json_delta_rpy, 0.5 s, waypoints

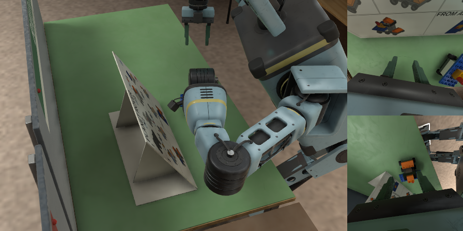R 332 -182 210, 2 28 -96, -99 11 1, 60. L 357 157 92, -1 -1 -100, -1 -100 1, 41. Base. Camera 495 1019 981, -5 -73 -69, -100 6 1

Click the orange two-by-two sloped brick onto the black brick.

{"done": true}
